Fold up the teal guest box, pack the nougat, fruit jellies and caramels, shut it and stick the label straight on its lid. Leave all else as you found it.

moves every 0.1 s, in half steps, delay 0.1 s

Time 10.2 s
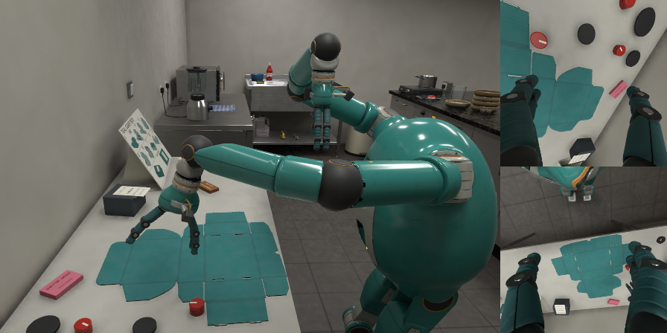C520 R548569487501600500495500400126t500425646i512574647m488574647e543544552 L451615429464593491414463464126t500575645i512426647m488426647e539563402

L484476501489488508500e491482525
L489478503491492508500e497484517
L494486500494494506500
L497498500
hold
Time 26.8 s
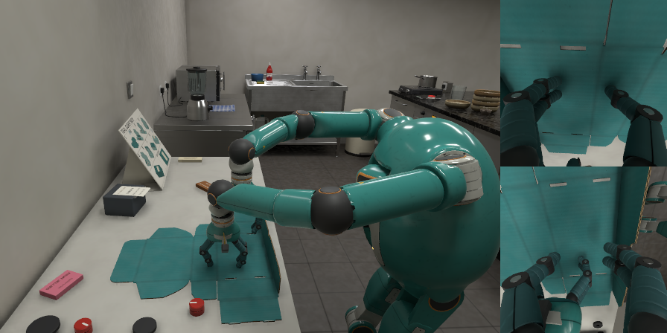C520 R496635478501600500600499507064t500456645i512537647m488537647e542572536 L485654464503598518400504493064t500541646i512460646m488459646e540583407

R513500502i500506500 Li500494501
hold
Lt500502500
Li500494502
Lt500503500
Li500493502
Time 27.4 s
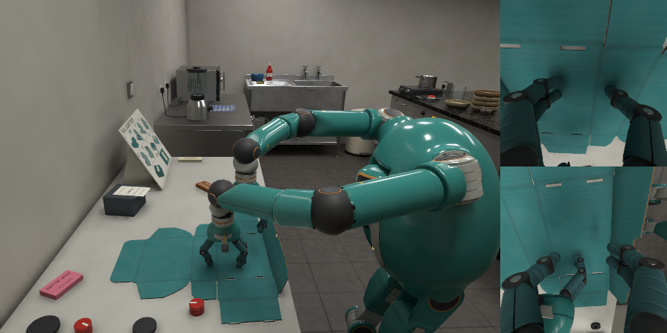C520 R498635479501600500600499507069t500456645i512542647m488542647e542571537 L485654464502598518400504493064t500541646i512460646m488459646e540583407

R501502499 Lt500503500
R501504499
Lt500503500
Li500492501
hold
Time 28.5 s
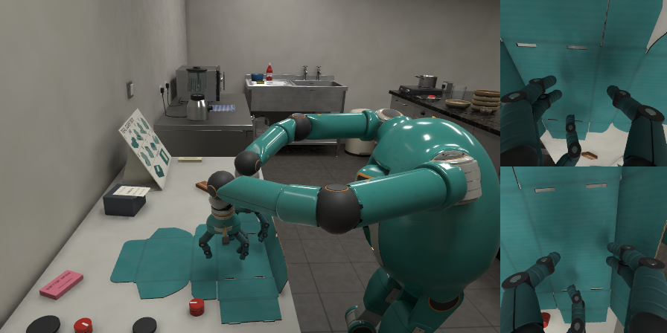C520 R501650485501600500600499510069t500456645i512543647m488542647e541578545 L486643460503596528401506491071t500544646i512452648m488459646e544579399

R545530512500500500500 L506480455534494492500
R552508502500502500500 L505486456535494493500
R557504501500504500500 L508486456535494493500
R559504501m500501500 L508488456535492493500
R559504501500502500500 L506488458534494495500
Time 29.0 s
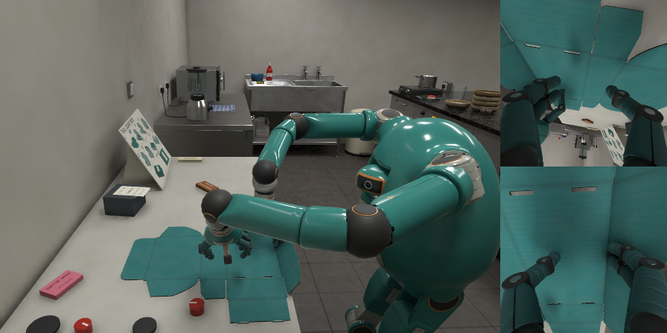C520 R516653486501600500600499508069t500456645i512542647m488542647e540577554 L487637449506581558402515489067t500542646i512459647m488459646e553584386

R551508501 L508488459533494493500
R538512502500502497500 L508486459534494492500
R520518500500502497500 L506488458535494493500
R499524499m500502500 L506488458534494495500
R489520497500500500500 L508486459534494495500
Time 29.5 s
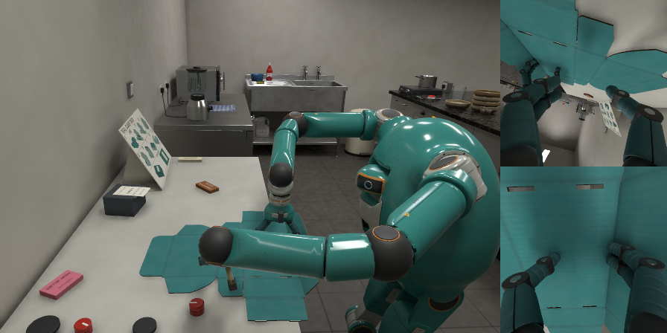C520 R524656487501600500600499507069t500457645i512544647m488543646e540578556 L489632438505558581403524489067t500542646i512459647m488459646e560591379

R490520498t500499501 L508488459535494493500
Rt500497501 L505490459534494492500
Ri500497500 L502488459533492493500
Rt500495501i500496500m500497501 L502490467527494496500
Ri500495501
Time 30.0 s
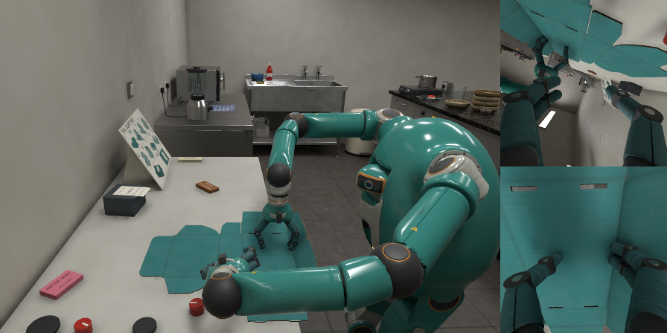C520 R523656487502600500600498507069t500459645i512546646m488546646e540578555 L491627427502531595406532492067t500542646i512459647m488459646e563598378

Rt500494501m500496501
Rt500493501i500494500
Ri500494500m500496501
Rt500492501m500495501 L499500499501500499500
R496520499501500504500i500494500 L497502500
R496518499500500517500t500492501i500495501 L491516508
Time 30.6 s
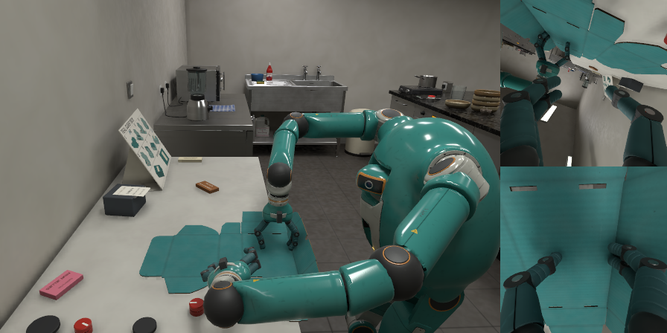C520 R523656487502600500600498507069t500458645i512543646m488545646e540578555 L491627427502529596406533492067t500542646i512459647m488459646e563598378

R496516499498500533500t500493501m500495501 L487530515500502500500
R499516499499502540500 L486534517
R499516499498502541500t500501500i500496501m500496501 L484534518500502500500
R496516499498502541500t500508499i500493500m500493500e499488490 L484536518
R494516497498502538500t500516498i500489499m500489500e499494484 L486534520499502499500
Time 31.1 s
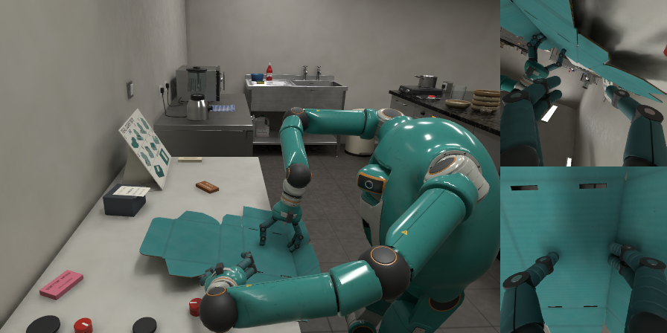C520 R525655487474597499596526507073t500454646i512543646m488545646e540572556 L488635432504529596406532494067t500542646i512459647m488459646e558603385

R490518496497502525500t500518498i500486499m500486500e499504487 L491530537
Rt500514499i500489500 L495522555
Rt500505500i500496501m500491501 L499524562500500500500
Rt500498501i500500501m500494501 L498522564
Rt500495501i500502501m500496501 L498524564
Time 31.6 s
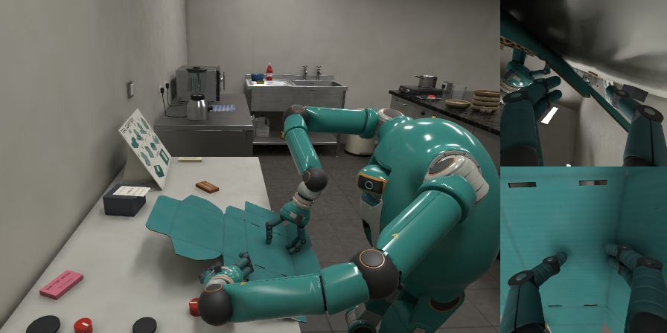C520 R526655486462593497592538507056t500467645i512537646m488542646e540571555 L488642445505529595406533495067t500542646i512459647m488459646e557607387

R483518500501502501500t500494501i500503501m500497501 L498522558
R482518501503502489500t500493501i500504501m500498501 L497514534
R477520503503502475500t500493501 L497508511
R477522503502502467500i500505501m500499501
R482524504503502466500t500493501m500499501 L499500499500500503500
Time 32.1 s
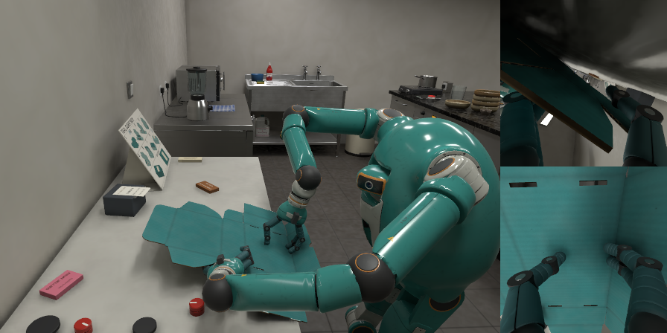C520 R525655486476597498597524507059t500465645i512537646m488543646e540573556 L488645455505529595406533494067t500542646i512459647m488459646e557609389

R484524504503502466500 L511492500498504516500
R487524504503502466500i500504501 L527482499497510528500
R491524506503500477500t500492501 L534478500497512534500
R496522504i500503500m500499500 L530482502497512534500t500498500
L524490502498512535500t500497500
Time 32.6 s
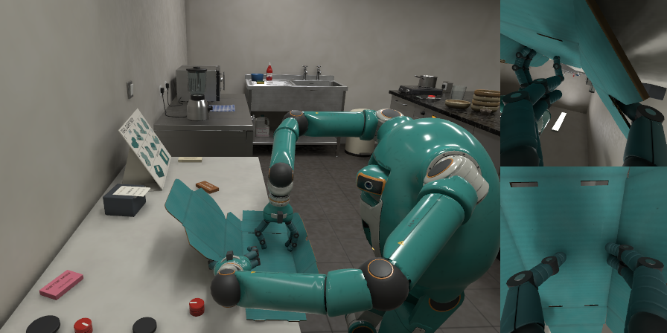C520 R523655486500600500600500507059t500465644i512540646m488543646e540576555 L494642455504532595401513500068t500544646i512459647m488459646e563608381

L520500503498510535500
L518506502500510534500
L517508503500512534500t500496500
L515510504498512535500
L515512504498510535500
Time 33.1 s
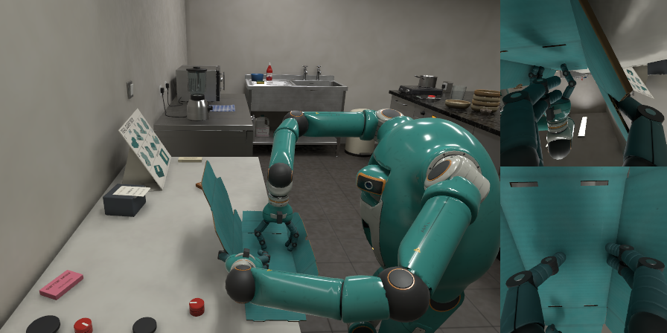C520 R523656486501600500600499507060t500465644i512540646m488543646e540577555 L499642455502534594402480509068t500544646i512459647m488459646e569610377

L515512504498510535500t500495500e517504489
L513512504498508533500
L511514503498508533500
L511518506498508533500
L511522514
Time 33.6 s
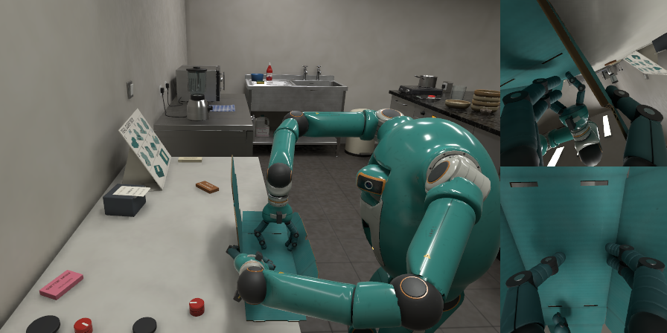C520 R523656486501600500600499507061t500463645i512539646m488543646e540577554 L503644455497534594415449516066t500542646i512459647m488459646e574612374

L510528519
L505536514
L503538506
L503534503
hold
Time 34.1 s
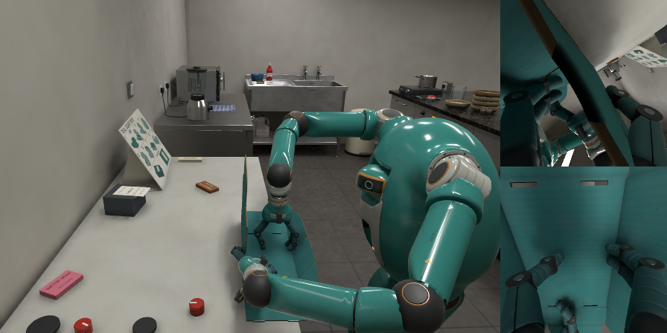C520 R523656486501600500600499507062t500462645i512539646m488542646e540577554 L504648458496534594417446516065t500543646i512463646m488459646e574614376

Lt500496499i500494500
Li500493501
R494514506500500500500 Li500491501
R487486521496498501500 Lt500495500i500490501
R478456541491494503500 Li500489501
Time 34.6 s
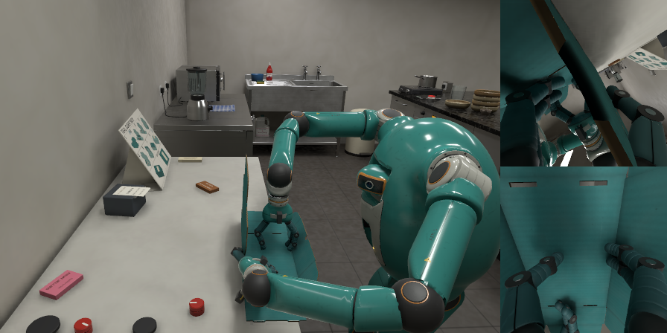C520 R523656487502600499600498507064t500460645i512539646m488542646e540577557 L504648458497535594416448517064t500543645i512465646m488459646e574614376

R468446565480486505500t500497500i500502500 L500528503i500488501
R466466586473480507500 Li500488501
R466484600470478504500 Li500487500
R468488601467478504500
R469496600466478505500 Li500486500
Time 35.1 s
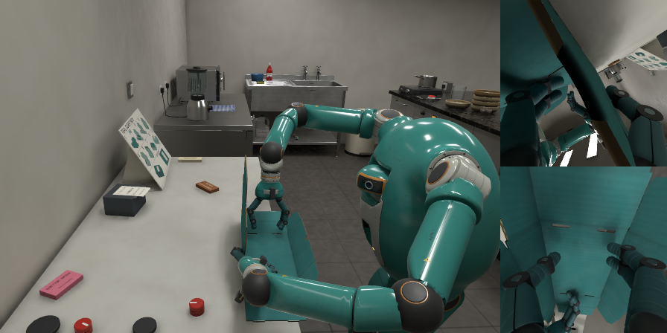C520 R516646507499597477597507522069t500456645i512542646m488543646e548575590 L504648458497535594416448517064t500542645i512463647m488459646e574614376

R470506599466476505500 Li500485500
R469514600463474505500
R463518591465474504500 Li500484500
R440518559475482502500
R422514523487492501500 Li500483500
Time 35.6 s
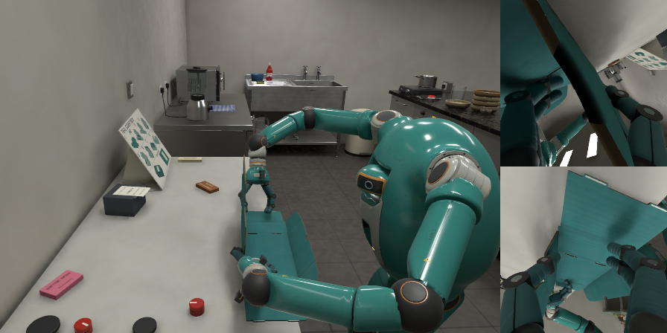C520 R506648533502585447590522537069t500456645i512543646m488543646e561586608 L504648458497535594417448517064t500541645i512462646m488459646e574614376

R446510502497496500500
Lt500497500i500482500
R497502500 L504530501501500504500i500482500
Li500481500
R499502496t500504500i500496500m500496500
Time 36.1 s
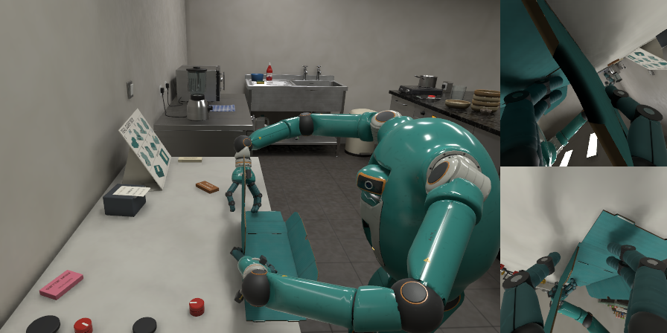C520 R497649534503583444589523539069t500456645i512543646m488543646e558589604 L504648458497535594416447516064t500541646i512462646m488459646e574614376

R503508477500502500500i500497500m500497500 Lt500498500i500480500
R509514463t500514499i500490500m500490500e493500490
R512522472t500503500i500497500m500497500e496502496 Li500480500
R511524489500498503500t500512498i500490499m500490499 L504532501i500479499
R516518493500480514500t500496500i500502500m500502500
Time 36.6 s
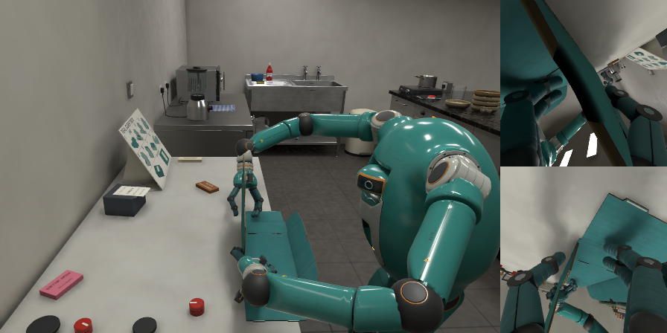C520 R500652528502583444589524538054t500465645i512535646m488536646e557589603 L504648458497535594417447516064t500541646i512461647m488459646e574614376

R517508492500460525500 Lt500499499i500478499
R517506489498452533500t500493501i500508502
R519504490498450533500t500495501i500510503 Li500477499
R521506490498448533500i500511503
R524504490497456528500i500512503 Li500476499
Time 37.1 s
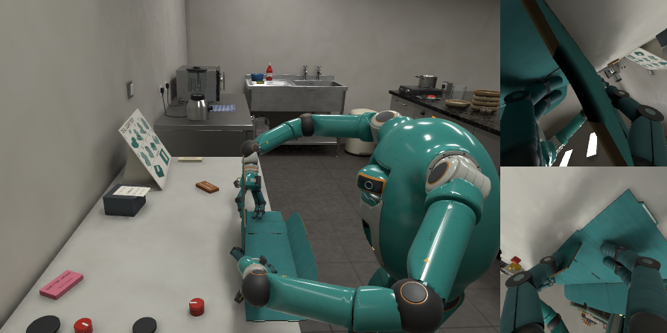C520 R504651527501583445560544567057t500460645i512532645m488537646e559590605 L504648458497535594416448516065t500542645i512461647m488459646e574614376

R530496479497492503500i500513503 Lt500499500
R536488468497530477500i500513502
R530492457492548466500i500512501 Lt500499501i500475499
R519500451485552462500t500500501i500505500
R512508449478548460500t500502500i500497499m500498500 Li500474498
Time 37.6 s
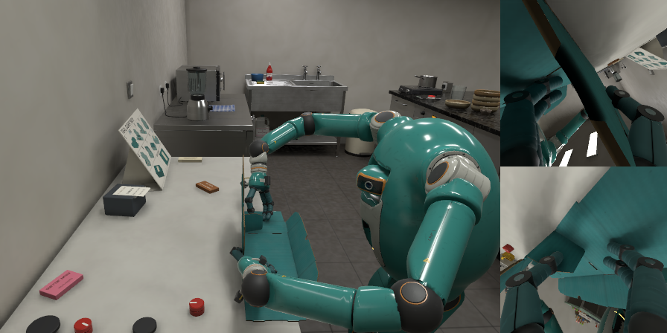C520 R512649519501581441573540556064t500460646i512545648m488538646e560590606 L504648458497535594417447517065t500542645i512461647m488459646e574614376

R511510451475544460500t500508499i500490499m500494500
R508510453474542459500t500514497i500486498m500489499 L504532501i500474498
R505508456474538459500t500498500i500496500m500502500 Li500474498
R502508462475534460500t500492501 Li500474498
R500508463479528464500t500487502 Li500473498
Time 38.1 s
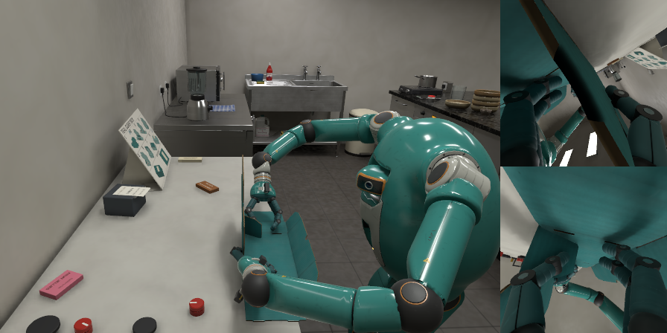C520 R515650506503564423598513515048t500469645i512535646m488533646e561599605 L504648458497534594417447516065t500542646i512460647m488459646e574614376

R501512449493518479500t500490500e482506473
R499514436507506493500
R498508441t500496500 Li500473498
R499506465 Lt500499499
R498496524497500500500t500500501 Li500473498
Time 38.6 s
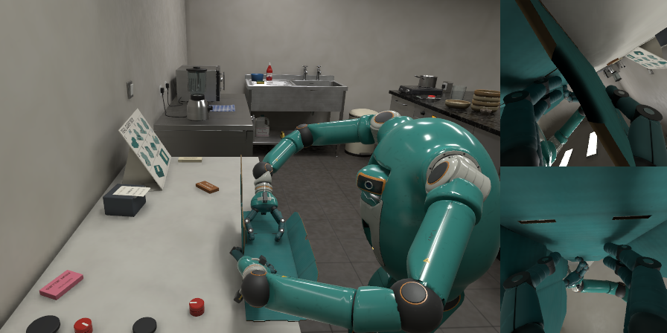C520 R515653492503561421600500503064t500457645i512537647m488538646e555599596 L503648458497534594417447516066t500542646i512460647m488459646e574614376

R496488579494500500500t500501500 Lt500498499
R496486607501500499500t500502500 Li500472498
R496486602510498499500t500503500
R499490571517498500500t500503500 Lt500498500i500472497
R502494542523500500500
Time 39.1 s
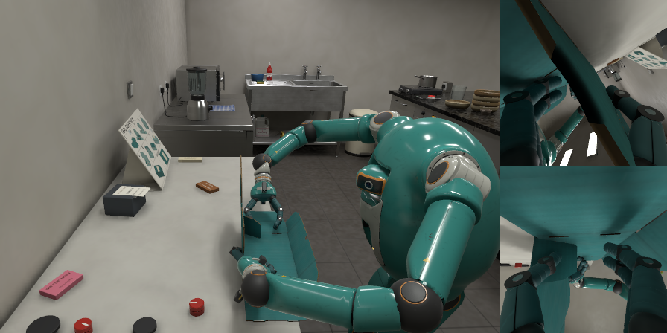C520 R515649513502564423600500503062t500459646i512537647m488538646e564594610 L503648458497534594417447516066t500542645i512460647m488459646e574614376

R502496531527500502500 Li500472497
R502498531528500500500
R504498533527500499500
R507500533524502499500
R526504544516508496500 Li500471497
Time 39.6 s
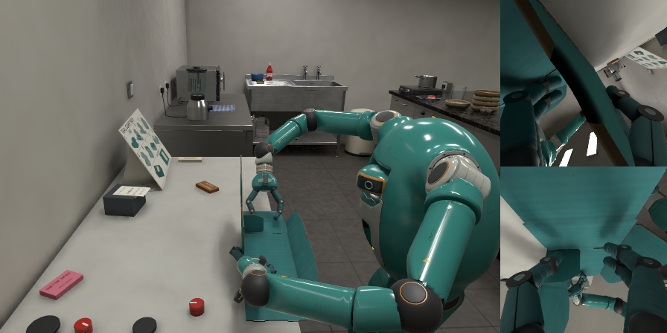C520 R517648523502580440600500503060t500460646i512537647m488538646e563583611 L503648458497534594417447516066t500542645i512460647m488459646e574614376

R546510556507514490500
R556512563502518487500
R557512559500518486500 Lt500498501
R562512532500518486500
R561510505500516489500
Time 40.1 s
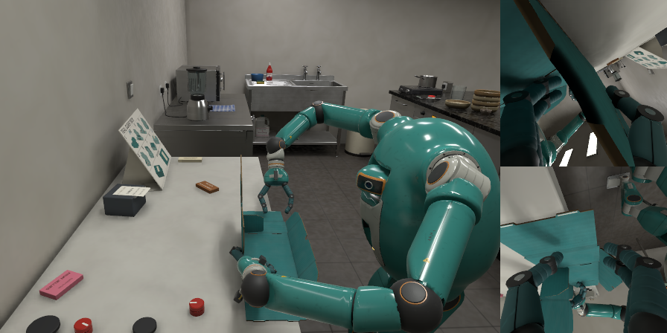C520 R531651538501583444599490488060t500460646i512537647m488538646e577578623 L503648458497534594417447516066t500542646i512460647m488459646e574614376

R538506496500510492500e515486510 Lt500498500
R513502499
R499500499
R499502499500500500500 Li500471497
hold
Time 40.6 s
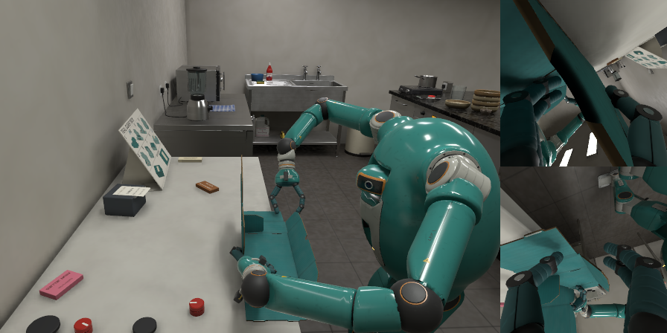C520 R538651537502583444597485482060t500460646i512537647m488538646e579576624 L503648458496534594417447516065t500542646i512459647m488459646e574614376

hold
R497508480 Lt500498499
R495514460 Li500470496
R483520466
R473524481500504497500
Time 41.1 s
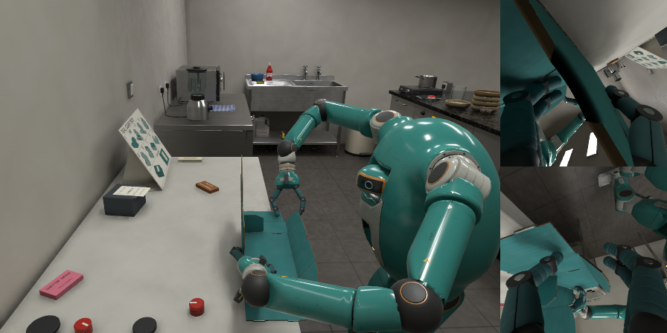C520 R538653532502583444597486482060t500461646i512537647m488538646e575579621 L503648458496534594417447516065t500542645i512459647m488459646e574614376

R479518487502522484500 Lt500499500
R486510483500542469500t500493501
R486506480499552462500t500489502 Li500470497
R485506479499552462500t500487503
R483504480501552460500t500485503
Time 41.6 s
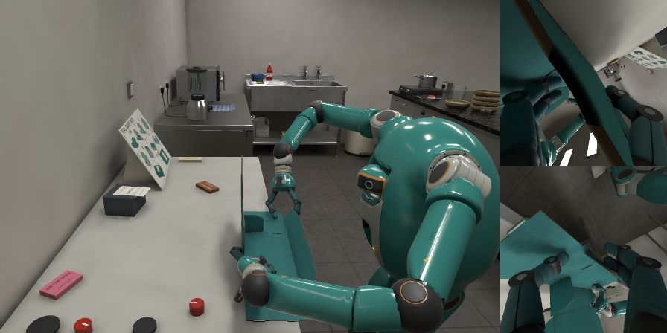C520 R533653529500583444582468452051t500470643i512537647m488538646e570578618 L503648458496534594417447516066t500542645i512460646m488459646e574614376

R480504483501552460500t500483503e476496481
R478506483498552463500t500482503e479496481
R473506484498544469500t500481503 Li500469497
R458500474497508491500t500481503
R445494464496468518500t500481502 Lt500499500
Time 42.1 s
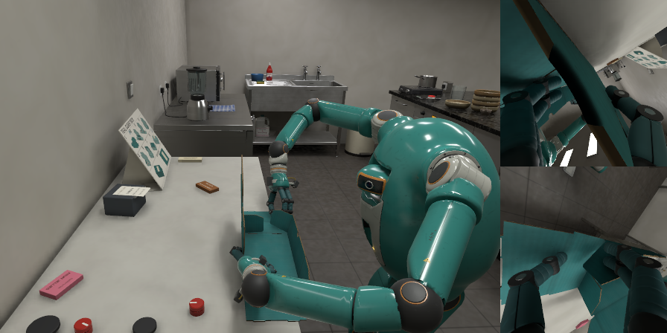C520 R527651525501584445543450425056t500465645i512537647m488538646e564576612 L503648458496534594417447516066t500542645i512460647m488459646e574614376

R454498458490450532500t500484501m500501501
R468508453481448535500t500491500
R481512460478458529500t500498500
R489512472483468522500t500502499
R492512477483472520500t500504499
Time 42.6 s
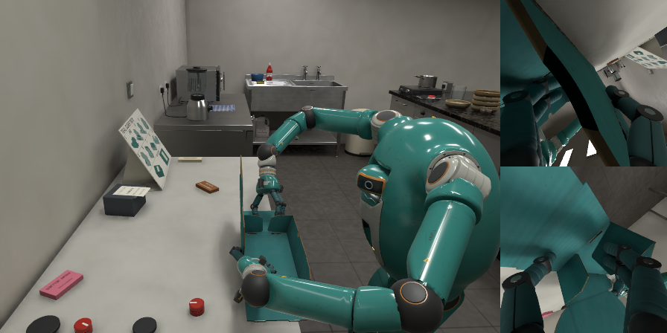C520 R518650515501578437580462454072t500449647i512537647m488538647e560585607 L503648458496534594417447516066t500542645i512459647m488459646e574614376

R492510477483474520500t500506499
R495508477483476520500t500507500
R493506479484478521500t500507500
R495504480486478522500t500506500m500500499
R495504477484478524500t500505500
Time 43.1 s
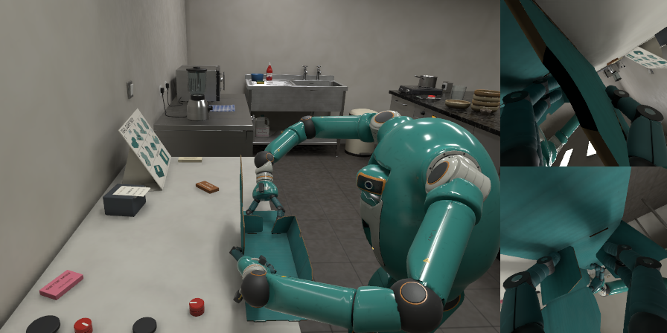C520 R516651509502568427595475479063t500457646i512537647m488538647e561595606 L503647458496534594417447516066t500542645i512459647m488459646e574614376

R496504470481472532500
R498504463480466539500t500503500m500501500
R498508449491478528500
R498512435506494511500t500501499
R499508439m500502500
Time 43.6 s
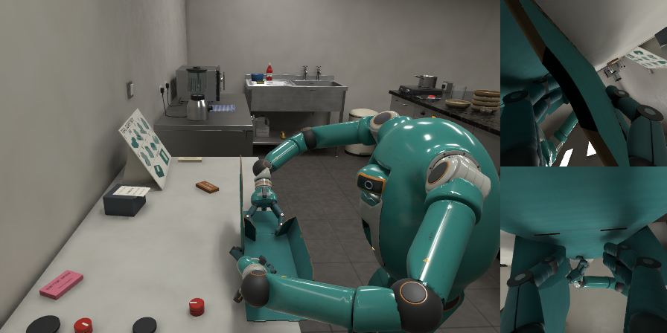C520 R516652498503560420600500503058t500462646i512537647m488537646e558603599 L503647458496534594417447516066t500542645i512459647m488459646e574614376

R500506463504500499500t500499500
R497498517504500499500m500501500
R495488566508500500500t500498500
R495486589508500500500m500499501
R497486592513498499500
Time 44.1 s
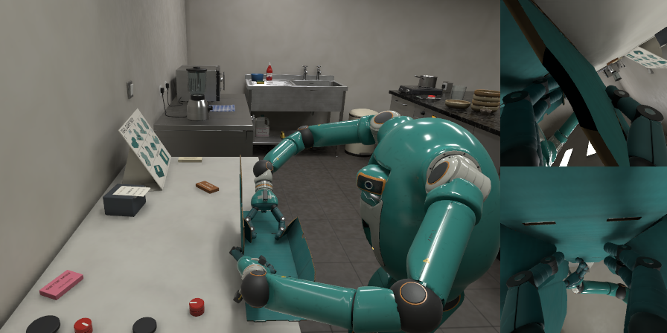C520 R515650500502564423600501503057t500462645i512537647m488534646e560598603 L503647458497534594417447516066t500542645i512458647m488459646e574614376

R497486586520500500500t500499500
R496484573527500502500m500501500 Li500471496
R499488562531500500500
R501490550530500499500
R500494528520500500500 Lt500499501
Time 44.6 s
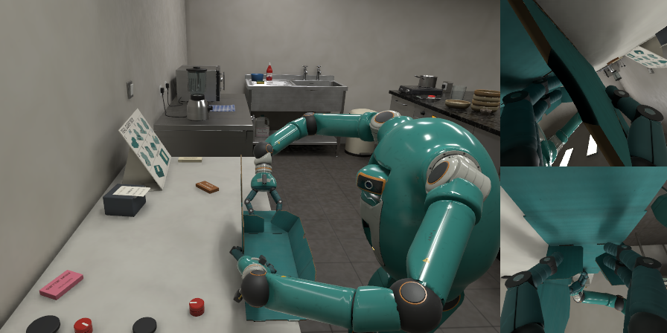C520 R515647522501579439600501503060t500461645i512537647m488538647e563586611 L503647458497533594417447516066t500542645i512458647m488459646e574614376

hold
R497502500
Lt500499500
Li500472497
hold
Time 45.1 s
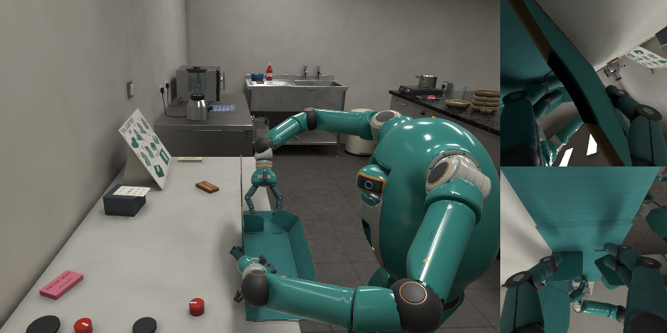C520 R515646524501583444600501503060t500461645i512537647m488538647e563585610 L503647458497533594417447516066t500542646i512458647m488459646e574614376

R514502517496500499500t500492501i500509500m500508500
R539500549487500498500
R557500570482500498500t500493500 Lt500499499
R564500577479500498500
R561506577480500500500
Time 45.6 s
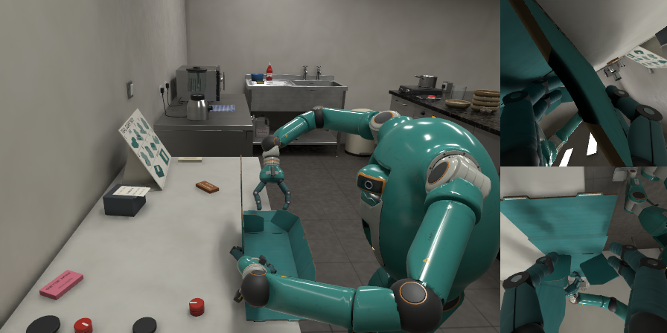C520 R527646537502576435600500503075t500453646i512546647m488545647e579584623 L504647458497533594417447516067t500542645i512459647m488459646e574614376

R556516577486500500500 Li500473497
R548530576490498498500
R541544571
R530560548e527502510
R514572517e501524499
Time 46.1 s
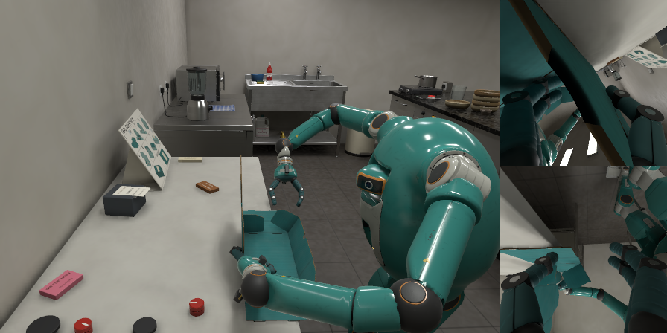C520 R540655556502570429600500503076t500453645i512546647m488546647e596583632 L504647458497533594417447516067t500542645i512459647m488459646e574614376

R503560486
R500530466
R499508456
R498500455 Li500473497
R498482460504502499500
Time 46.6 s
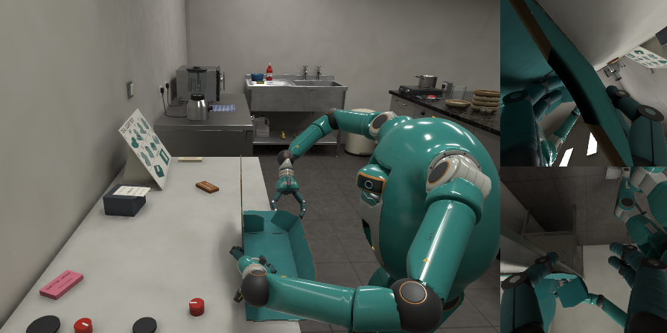C520 R541663548502570429600500503076t500453645i512546647m488546647e592589629 L504647458497533594417447516067t500542645i512459647m488459646e574614376

R496450473511502500500
R495430483516500502500
R495424486517500500500
R498440475518502502500 Li500474497
R501468452518508504500 Lt500498501
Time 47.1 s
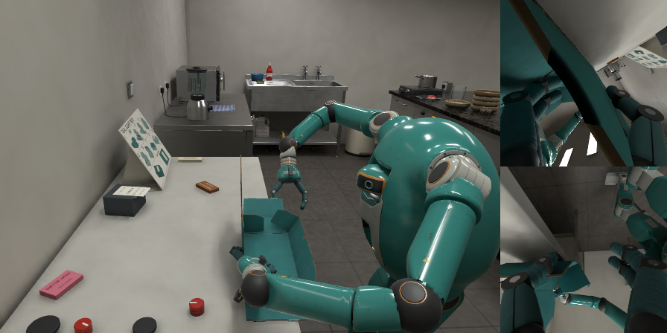C520 R540647542500580439600501502076t500453645i512546647m488546647e588578628 L504647458497533594417447516067t500542645i512459647m488459646e574614376

R501488435518512507500t500501500
R502492428518512510500
R502494434517514512500
R502500442515518513500 Lt500498500
R504506446515518513500
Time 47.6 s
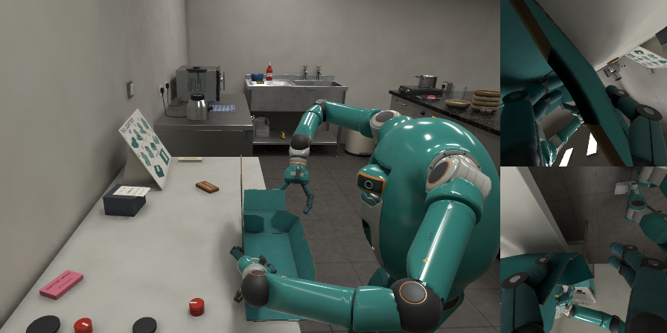C520 R542645525486588454599510490076t500453645i512546647m488546647e574579620 L504647458497533594417447516066t500542646i512459647m488459646e574614376

R505506448514518514500e437520447
R502504445521524513500 Lt500498499
R501500441528530509500
R488492448530530507500
R466484471527520507500
